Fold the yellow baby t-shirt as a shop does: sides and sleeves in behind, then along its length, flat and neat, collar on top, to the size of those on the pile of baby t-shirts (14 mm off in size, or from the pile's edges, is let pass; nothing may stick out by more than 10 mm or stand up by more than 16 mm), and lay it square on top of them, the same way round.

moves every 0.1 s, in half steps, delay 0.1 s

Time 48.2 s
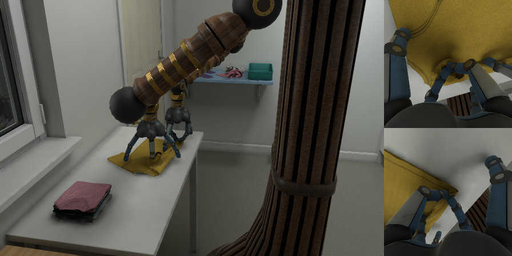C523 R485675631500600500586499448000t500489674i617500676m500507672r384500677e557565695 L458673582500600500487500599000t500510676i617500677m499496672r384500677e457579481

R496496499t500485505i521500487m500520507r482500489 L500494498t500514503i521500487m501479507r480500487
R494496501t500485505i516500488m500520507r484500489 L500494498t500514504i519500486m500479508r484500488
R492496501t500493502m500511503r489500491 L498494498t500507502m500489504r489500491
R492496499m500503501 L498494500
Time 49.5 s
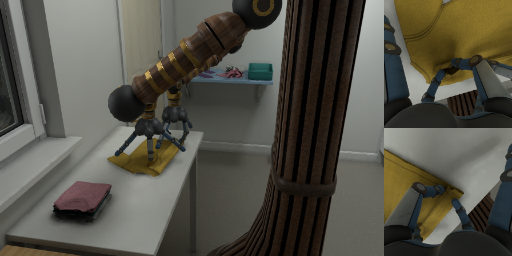C523 R481674632500600500586499448033t500474679i646500657m500527679r354500657e555566694 L456671583500600500487500599030t500524679i645500659m500475679r354500658e456578481

R498496500t500502500i501500500m500498500r499500500 L491500505
R498494502t500504498i499500501m500495498r501500501 L491500505t500501500
R498494500502498502500t500508496i494500505m500488494r505500504 L490500503
R498494500t500501500i499500500m500499500r501500500 L488498504
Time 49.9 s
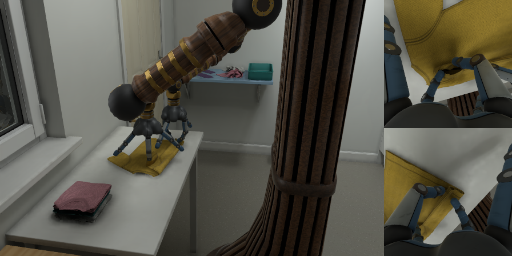C523 R480674632500600500586499448026t500477678i646500658m500523678r354500658e555565695 L453672584500600500487500599036t500527679i645500659m500472679r354500658e456577483

R498494500t500502500i501500499m500497499r499500499 L486498502
R498492502t500494503i505500496m500508504r495500496 L486498502
R496492503500498500500m500506503 L486498502502498500500
R496494503i505500496r495500496 L486498500
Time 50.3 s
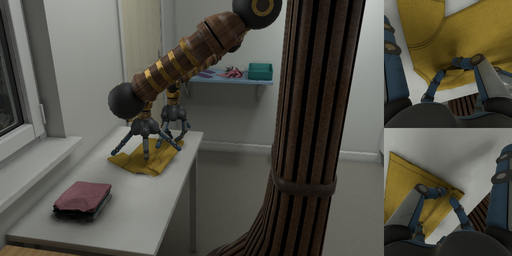C523 R480673633500600501586501449019t500480677i640500663m500519676r360500663e554564695 L450672585500600500487500599036t500528679i645500659m500472679r354500658e455577484

R498494502500498500500i504500496r496500496 L484500498500498500500
R498494502500496500500 L482500501500498502500
R498494502i504500497r497500497 L482498501500498502500
R501494504500498500500i505500496r496500496 L484496498500496500500
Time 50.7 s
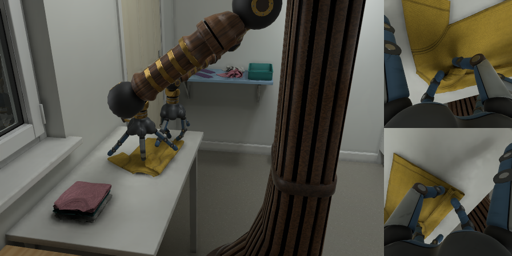C523 R479671634500600501587500451028t500476679i643500661m500524678r357500660e553563696 L446672586500600500485500599036t500528679i645500659m500472679r354500658e455576485

R501492504500496500500i503500497 L481496497500496500500
R501492506 L479494493500494500500
R501494506500496502500r497500497 L476486491500490500500
R501494508500494502500i503500497 L476476488500486502500
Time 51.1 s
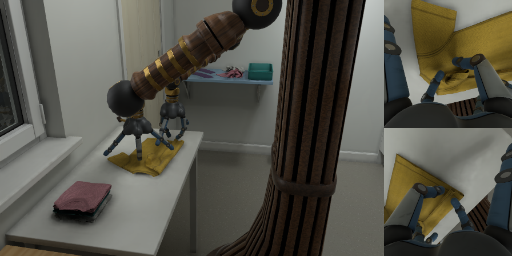C523 R478670635500600500588500453028t500476679i644500659m500524678r357500660e553561696 L442671586500600500482500598036t500528679i645500659m500472679r354500658e454575485

R503492510500492500500 L475470484500480502500
R503492510500492500500r497500497 L475466482502476500500
R502494510500492500500 L475468482502474500500
R502494512502492500500r497500497 L479470481500472500500
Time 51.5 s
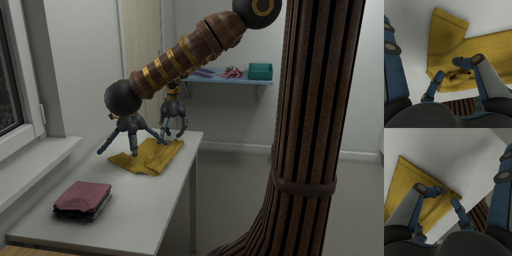C523 R478669638499600500591501458028t500476679i643500660m500524678r358500662e554559698 L436665583500600500468500595036t500528679i645500659m500472679r354500658e453574481

R504494514502490500500r497500497 L483476482498468500500
R504494512500490500500r497500497 L486484486500466500500
R502494512500490500500r497500497 L490488487500466500500
R503494510500490500500r494500494 L492490489500468500500
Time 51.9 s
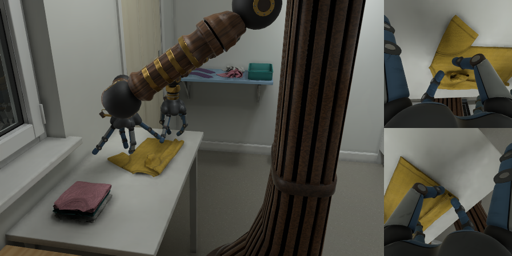C523 R479668641499600501593501464028t500476679i643500660m500524678r360500663e554555699 L432660580500600500446500584036t500528679i645500659m500472679r354500658e453574478

R503496504 L497494492500480500500
hold
L502498498
hold
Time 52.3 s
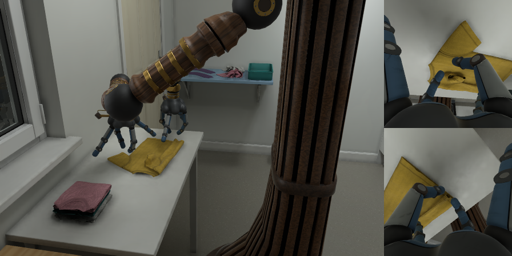C523 R479668642500600501595501469028t500476679i643500660m500524678r360500663e554553700 L430659578500600500434500575036t500528679i645500659m500472679r354500658e454576477

L504498497t500497500i501500499m500503500
L515500492t500492500m500509500
L528500488500498500500t500493500m500507500
L538500484t500493497i500500499m500511495r502500502
L542500481500498500500t500498500i502500498m500503500r499500500
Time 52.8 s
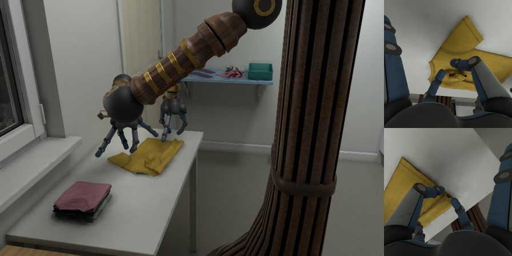C523 R479668642500600501595501468028t500476679i643500660m500524678r360500663e554553700 L434659577500600500433500575022t500520679i644500660m500479679r354500658e455577475

L546502481498498500500t500499500m500501500
L546504481498498500500t500492495i502500498m500512493r502500502
L546506481500498500500t500499501i504500496m500501501r501500500
L546508481500496500500t500499500i504500497m500503499
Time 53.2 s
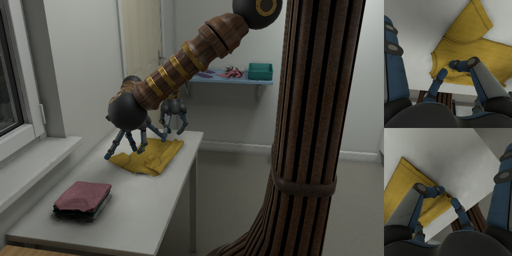C523 R479668642500600501595501468028t500476679i643500660m500524678r360500663e554553700 L444660573499600500432500574007t500514675i641500662m500488675r355500659e458580471

L544510481t500492496i501500499m500512493r502500501
L540510484t500501501i504500496m500497502r496500496
L534510487500498498500t500496498i500500499m500506497r496500497
L529512490t500505504i503500497m500492506r493500494
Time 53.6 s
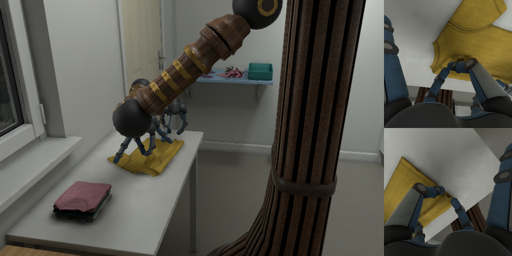C523 R479668642500600501595501468028t500476679i643500660m500524678r360500663e554553700 L453663570499600500431500572003t500513676i644500659m500490675r361500663e462584466

L521512493t500499499i501500500m500502499r495500496
L517514495t500492496i496500504m500511494r502500501
L514514496t500502502i501500500m500495503r499500498
L510516497r496500496
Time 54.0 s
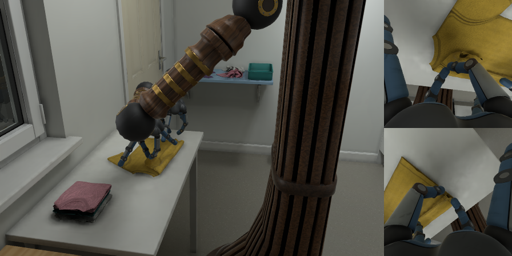C523 R479668642500600501595501468028t500476679i643500660m500524678r360500663e554553700 L457666569500600500430500572000t500510675i643500660m500494674r359500662e464586465

L508518499r497500497
L506520499m500497501r497500497
L506520499m500499500
L504518497r497500497
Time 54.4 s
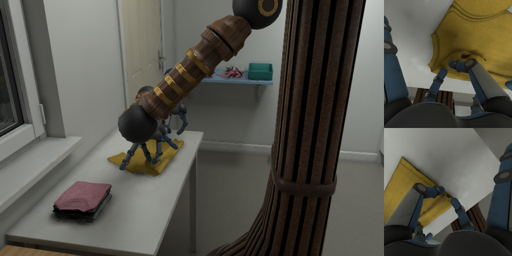C523 R479668642500600501595501468028t500476679i643500660m500524678r360500663e554553700 L458670569500600500430500572011t500516679i646500658m500485679r361500664e465588465

L504516497
L502512498
L502506498r494500495
L502502498
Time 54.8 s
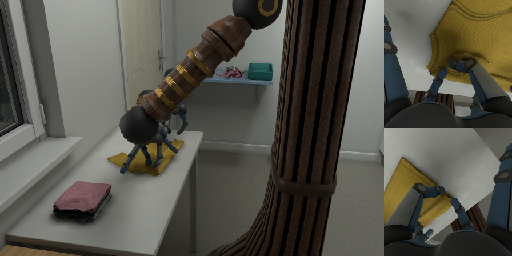C523 R479668642500600501595501468028t500476679i643500660m500524678r360500663e554553700 L459673569500600500430500572012t500516679i646500658m500484679r363500665e466589466

hold
Lr495500496
Lr495500496
Lr495500496
